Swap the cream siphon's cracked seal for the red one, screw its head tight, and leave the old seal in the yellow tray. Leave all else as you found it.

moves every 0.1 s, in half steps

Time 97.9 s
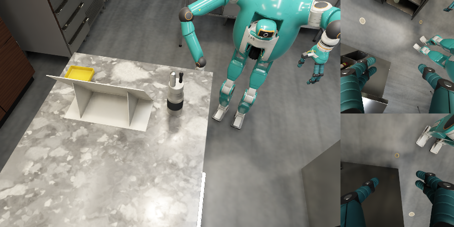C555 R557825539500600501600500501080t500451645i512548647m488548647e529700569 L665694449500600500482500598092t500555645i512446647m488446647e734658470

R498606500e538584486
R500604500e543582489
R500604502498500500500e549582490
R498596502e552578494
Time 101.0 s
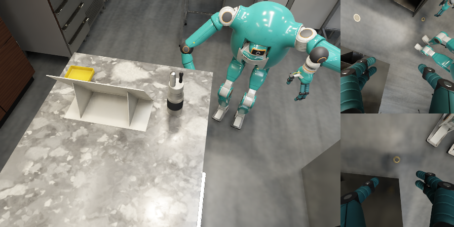C555 R558887542501600502600499500080t500451645i512548647m488548647e535767576 L665726449501600501482499598092t500555645i512446647m488446647e732698457

R499538496e496544511 L500536500e499546494
R500536498e496544509 L500536500e499544494
R498540500e498546511 L500540500e499544494
R498540498e500546510 L500540500498500500500e501544496
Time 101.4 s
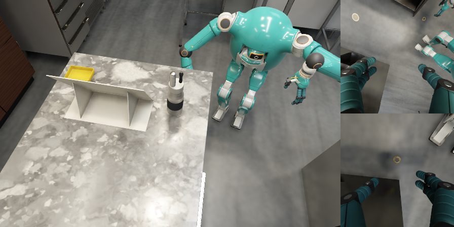C555 R557896541501600501600499500080t500451645i512548647m488548647e535777578 L665735449500600501482499598092t500555645i512446647m488446647e732708456

R500538498e500544508 L500538500e501540496
R502540498e502546508 L500540500e501540496
R500542500e502548508 L500542500e499542496
R500544498e504548507 L500542500e501542496
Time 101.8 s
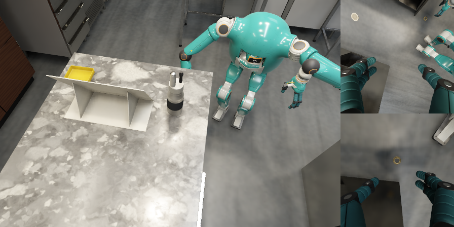C555 R557905541501600501600499500080t500451645i512548647m488548647e535787580 L665743449500600500482500598092t500555645i512446647m488446647e732717455

R500542498e504546507 L500542500e501542496
R500540498498500500500e502544508 L500538500e499540496
R500538500e500544508 L500538500e499540494
R502542500e502546508 L500542500e501542494
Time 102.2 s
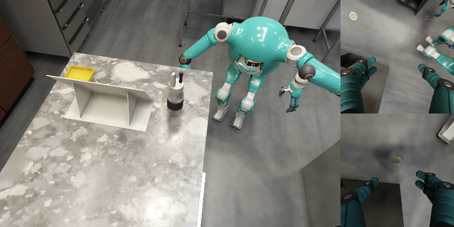C555 R557914541501600501600499500080t500451645i512548647m488548647e535797581 L665752449500600500482500598092t500555645i512446647m488446647e732726454

R500542498e501546506 L500542500e501542494
R500544500e503548505 L500544500e501544494
R500542500e502546508 L500542500e501542494
R500538500e500544508 L500540500e499540494
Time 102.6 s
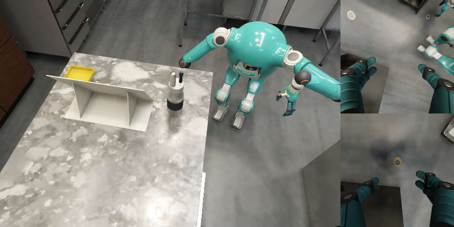C555 R557923541501600501600499500080t500451645i512548647m488548647e536807583 L665762449500600500482500598092t500555645i512446647m488446647e732736453

R500540500e500546508 L500540498e499540494
R500542500e502548508 L500542498e501542494
R500542500e501548506 L500542500e501542494
R500538498e497544507 L500536500e499538494
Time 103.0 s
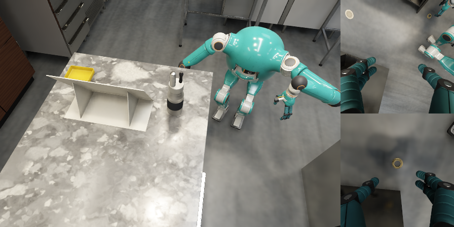C555 R557932541501600501600499500080t500451645i512548647m488548647e536817584 L665771449500600500482500598092t500555645i512446647m488446647e732745451

R500540498e500548508 L500540500e498540492
R500542498e500550508 L500544500e500542492
R500542500e500550508 L500542500e498542492
R498538500e498548511 L500538500e498542492
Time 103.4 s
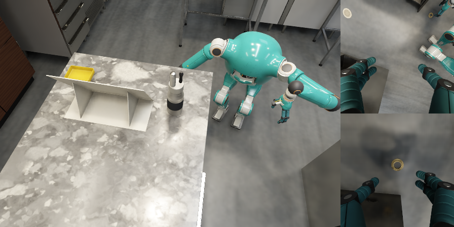C555 R557941541501600501600499500080t500451645i512548647m488548647e535828586 L665780449500600500482500598092t500555645i512446647m488446647e732754450

R498540498e500550510 L500540500e500542492
R500542498e502550510 L500542500e500542492
R500540498e502550512 L500538500e498540492
R500536498498498500500e501548514 L500534502e498540492
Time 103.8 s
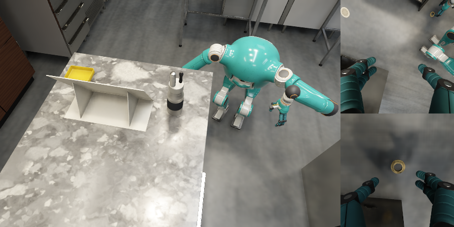C555 R557950540501600501600499500080t500451645i512548647m488548647e535839588 L665788449500600500482500598092t500555645i512446647m488446647e732763448

R500530498e499544515 L500530502e496540491
R498524498e501540514 L500524500e496534491
R498518498e507532513 L500518500500500500500e499524494
R500512498e511522512 L500512502e500514498
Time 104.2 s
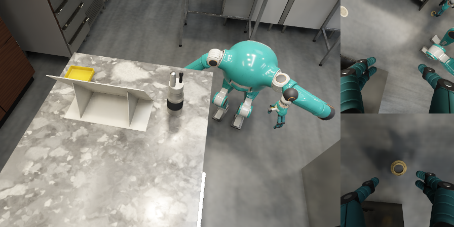C555 R557955540501600500600499501080t500451645i512548647m488548647e536847591 L665793449500600500482500598092t500555645i512446647m488446647e731770446

Re512514510 Le502506500
L502504500500500500500
hold
L500502500
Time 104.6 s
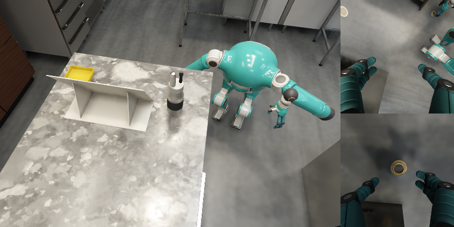C555 R557956540500600500600500501080t500451645i512548647m488548647e537849593 L665794449500600500482500598092t500555645i512446647m488446647e731770447

hold
E500555
hold
hold
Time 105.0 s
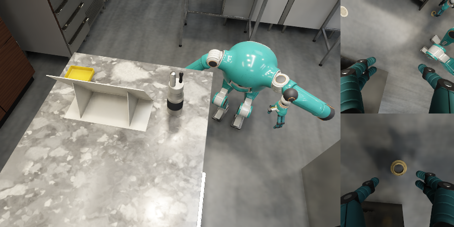C555 R557956540500600500600500501080t500451645i512548647m488548647e537849593 L665794449500600500482500598092t500555645i512446647m488446647e731770446

hold
hold
hold
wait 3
R500512502t500508500i500492500m500491500
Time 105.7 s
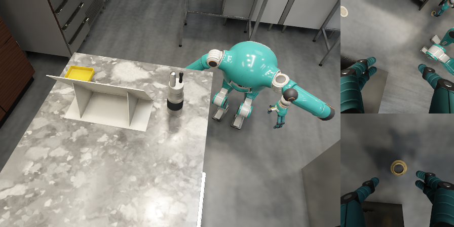C555 R557956540500600500600500501080t500451645i512548647m488548647e537849593 L665794449500600500482500598092t500555645i512446647m488446647e731771446

R502526502t500512500i500488500m500488500
R505546503498500502500i500488500m500488500
R505560503t500510500i500488500m500488500
R505560505t500511500i500488500m500488500
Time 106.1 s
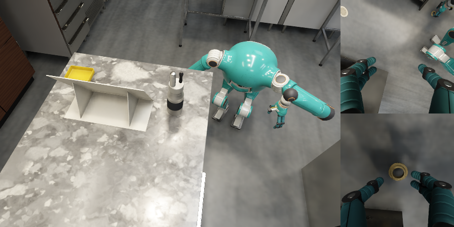C555 R558965541500600500600500501056t500463645i512536647m488536647e542854590 L665794449500600500482500598092t500555645i512446647m488446647e731771446

R502550502t500511500i500488500m500488500
R500536502t500511500i500489500m500490500
R500522500t500503499i500497499m500497499
R496516501t500505499i500496499m500496500
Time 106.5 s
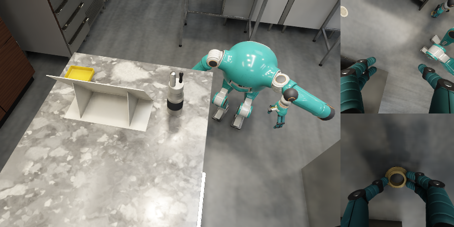C555 R558972541501600499600499501037t500472646i512526647m488526645e546857587 L665794449500600500482500598092t500555645i512446647m488446647e731770446

Rt500505498
Rt500506499i500495499m500495501
Rt500507499i500494499m500494501
Rt500508499i500493499
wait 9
R496512501
R496508501
R498500500
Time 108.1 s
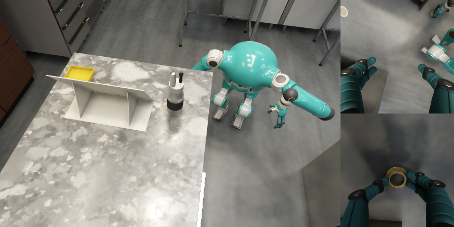C555 R558972541501600499600499502036t500473645i512527647m488527645e546856587 L665794449500600500482500598092t500555645i512446647m488446647e731771446

R498490502t500507498i500492498m500492500e492494502
R498474502
R500460500t500508498i500490498m500495499
R500466502
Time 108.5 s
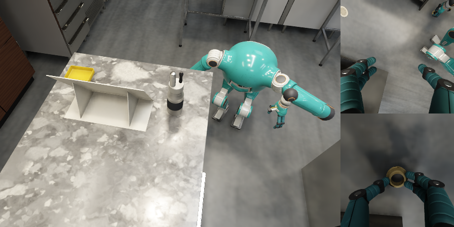C555 R558967541500600500600500501031t500475645i512525646m488522646e543854590 L665794449500600500482500598092t500555645i512446647m488446647e731770446

R500478502t500508498i500492498m500496499
R500488500m500495499
hold
Rt500507498i500493498m500495499
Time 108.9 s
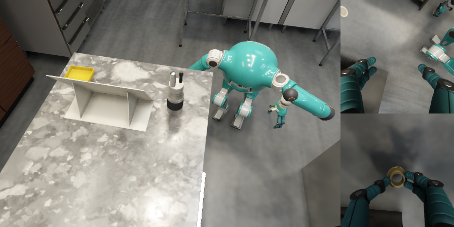C555 R558964541500600500600500501028t500477645i512523646m488521646e542853591 L665794449500600500482500598092t500555645i512446647m488446647e731770446

hold
hold
L500498500
R500494500 L500494500
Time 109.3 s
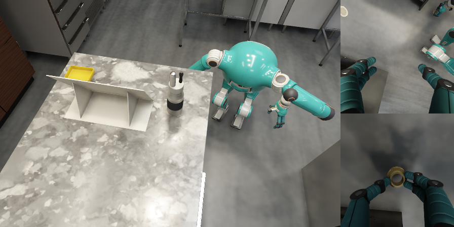C555 R558964541500600500600500501027t500477645i512523646m488521646e542853591 L665794449500600500482500598092t500555645i512446647m488446647e731770446

R500486498e512492508 L500486500e500488502
R500480498e520484510 L500478502498500500500e501478506
R500474500e520478508 L500474502e503470505
R500468500e516472509 L500470500e502466508
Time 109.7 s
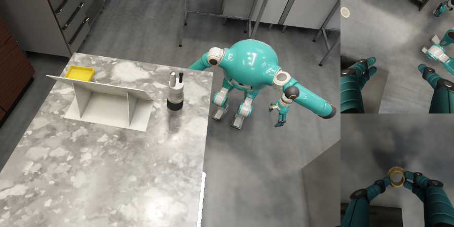C555 R558960541500600500600500501027t500477645i512523646m488521646e544850593 L665790450499600499482501598092t500555645i512446647m488446647e731766447

R500462498e516466507 L500462500e502462508
R500456498m500495498e516462507 L500454500e499458506
R500452498e514460509 L500450500e497458505
R498452500e512458510 L500452500e497456507
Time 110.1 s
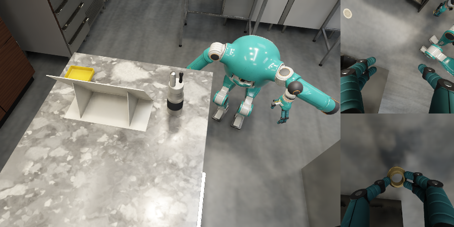C555 R558950540500600500600500501027t500477645i512522646m488520646e547841595 L665780449500600499482500598092t500555645i512446647m488446647e731757449

R500456498498500500500e511458506 L500456500e500458508
R500460498e513458502 L500460500e502458508
R500458500e513458502 L500460500e502458508
R500458500e511458502 L500458500e502458508
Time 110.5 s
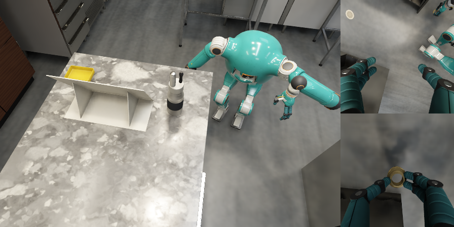C555 R557940540500600499600500501026t500477645i512522646m488520645e550832596 L665770450500600499482500598092t500555645i512446647m488446647e731748450

R500458500e510460500 L500458500e502458508
R500458500e510460500 L498458500e502458508
R498458500e508458500 L500458500e502458508
R500458498e508460500 L500458500e502458508
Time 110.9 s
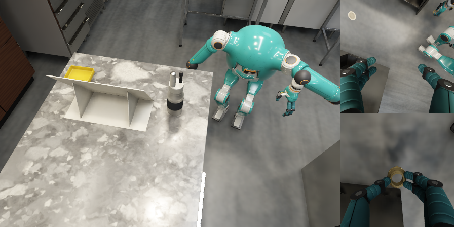C555 R557930540500600499600500501026t500477645i512522646m488520645e552823596 L665761450500600499482500598092t500555645i512446647m488446647e731738452

R502460498e508462500 L500460500e501460506
R500462500e508462500 L500462500e501460506
R500460502e507460503 L500460500e501460506
R500458500e504460501 L500458500e501458506
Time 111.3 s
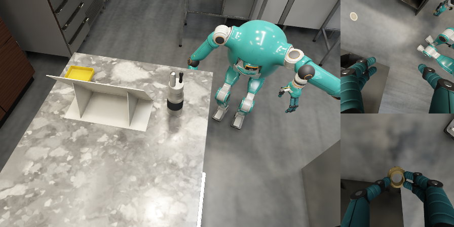C555 R557922540500600499600500501026t500477645i512522646m488520645e554814596 L665752450500600499482501598092t500555645i512446647m488446647e731729453

R500460500e504462501 L500460500e501460506
R500458500e505462503 L498458498e499458504
R500458500e505462503 L498458498e499460504
R500460498e504462501 L500460500e501460506
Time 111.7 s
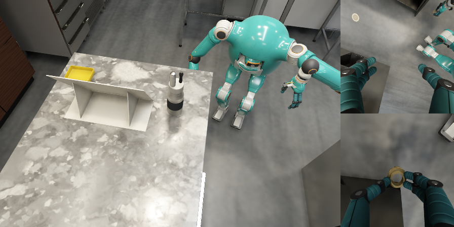C555 R557912540500600499600500501026t500477645i512522646m488520645e555806597 L665743449499600499482500598092t500555645i512446647m488446647e731720454

R500462500e504462501 L500462500e503460505
R500462500e504462501 L500462500e501460506
R498458500e503462504 L500458500e501460504
R498458498e503462504 L500456500e501460504
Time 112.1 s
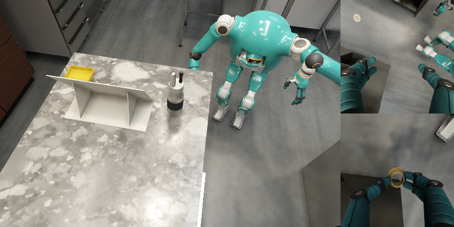C555 R557904540500600499600500501026t500477645i512522646m488520645e555798597 L665734449500600499482501598092t500555645i512446647m488446647e731711455

R500460498e504462501 L500458500e501462504
R500458498e504460501 L500458500498500500500e501460504
R498458498e504460501 L500458500e501460506
R500458500e504460501 L500458500e501460506
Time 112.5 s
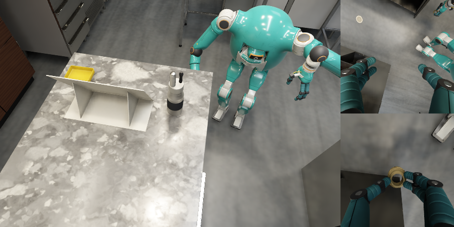C555 R557894539500600499600500501026t500477645i512522646m488520645e556789597 L665724449499600499482501598092t500555645i512446647m488446647e731701456

R500458500e504458501 L500458500e501458506
R500456498e504456499 L500456500e501458506
R500458498500500502500e506456499 L500458500e501458506
R500458498e508456498 L500458500e502458508
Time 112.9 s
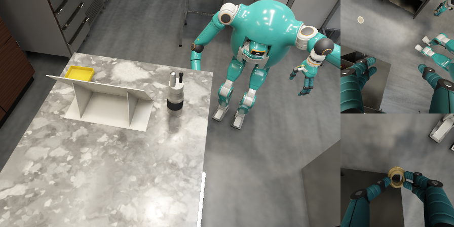C555 R557885539499600499600501501026t500477645i512522646m488520645e557780597 L665715449499600499482501598092t500555645i512446647m488446647e731692458

R498458498e508456498 L500458502e502458510
R498458498i500495499m500495498e508454498 L500456502e502456510
R500460500e509454496 L500458500e502456512
R500460498498500500500e511454496 L500458500498500502500e503456514
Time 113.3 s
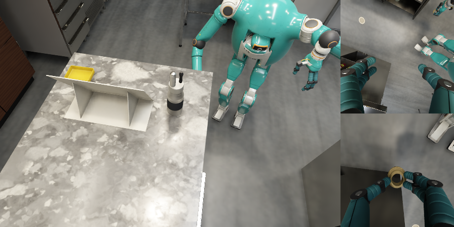C555 R557876539499600499600501501026t500477645i512522646m488519645e559770597 L665706450499600499482501598092t500555645i512446647m488446647e731682460

R498458498e511452496 L500458500e503454516
R500460500e513454495 L500460500500500500500e501454516
R502462502e517454493 L500464500e500456518
R503470504502500500500e522454487 L500472500e500460522
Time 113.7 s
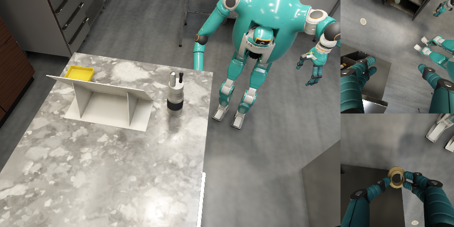C555 R557867539499600498600501501026t500477645i512522646m488519645e562760596 L665697450499600498482501598092t500555645i512446647m488446647e731673463

R503476504e524460485 L500478500500500500500e500464522
R504486509e517474493 L500488498502500500500e497478515
R504494509502500498500e508488498 Le495492507
R504498507e502496502 L498502498502500500500
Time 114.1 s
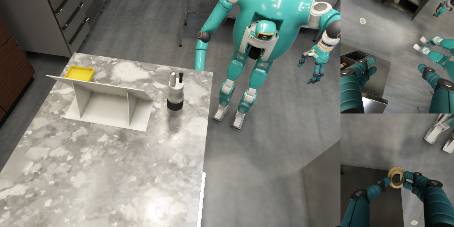C555 R558864541500600499600500501026t500477645i512522646m488519645e566754594 L665694449499600500482500598092t500555645i512446647m488446647e731668467

R502498502502500500500e498500502
Re498500500
R498498498
L500492500498500500500
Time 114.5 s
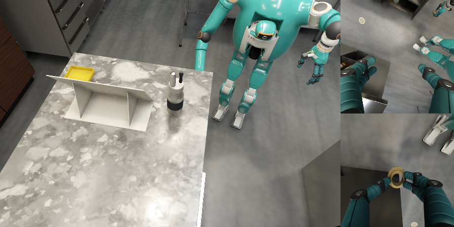C555 R558864541500600500600500501026t500477645i512522646m488519645e566754594 L665695449499600500482500598092t500555645i512446647m488446647e730668467

L500498500
R497486496
R495470497500502500500
R490444502
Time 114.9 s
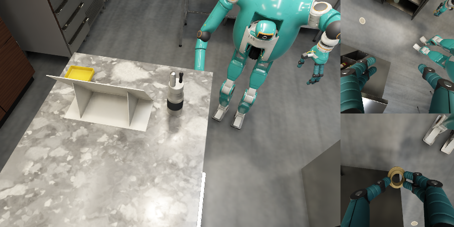C555 R558861541500600501600500500026t500477645i512522646m488519645e565753596 L665695449500600500482500598092t500555645i512446647m488446647e730668467

R487420505500504500500
R484402503
R484394503500504498500
R482390504500504498500
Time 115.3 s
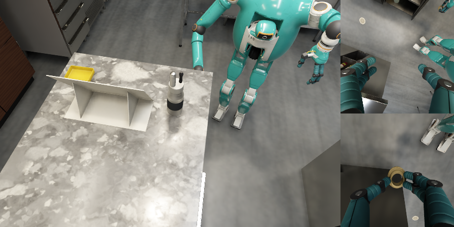C555 R554841542500600500600500497026t500477645i512522646m488519645e556748607 L665695449500600500482500598092t500555645i512446647m488446647e730668467

R482390504500504500500
R483390506500504500500
R483392506500504500500
R480390504502504500500
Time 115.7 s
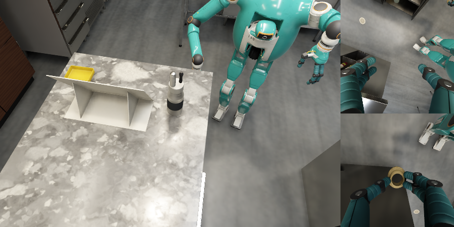C555 R550818543499600499600501494026t500477645i512522646m488519645e547740615 L665695449500600500482500598092t500555645i512446647m488446647e730668467

R482392504502506498500
R482392504
R482390504500504500500
R478392502500504500500
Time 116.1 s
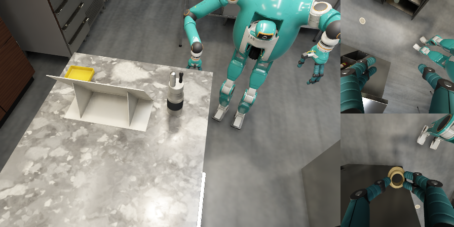C555 R547794543500600499600500490026t500477645i512522646m488519645e540731617 L665694449500600500482500598092t500555645i512446647m488446647e730668467

R476396503502506500500
R470396504502506500500
R466400505502506500500e467444498
R460400504500506500500e459424500
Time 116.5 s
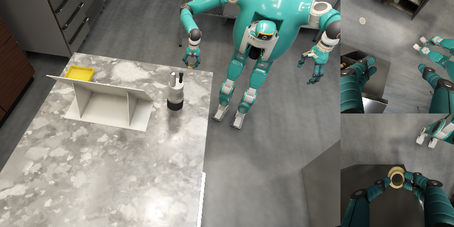C555 R540771544500600500599500486026t500477645i512522646m488519645e533721617 L665694449500600500482500598092t500555645i512446647m488446647e730668467

R455400501500506500500e455402501
R453406501502508498500e465410501
R447404500500508498500e474410501
R447408500500508500500e480418502
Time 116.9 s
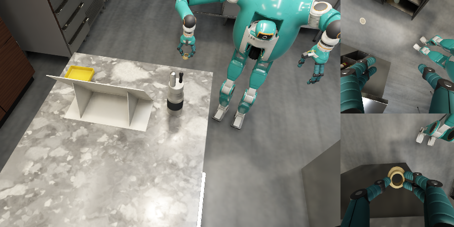C555 R530749544500600499598500481026t500477645i512522646m488519645e525700618 L665694449499600500482500598092t500555645i512446647m488446647e730668467

R445410499500508500500e485426499
R440416494500508500500e490434492
R434430487502508500500e492448481
R424448477500506500500e492462469
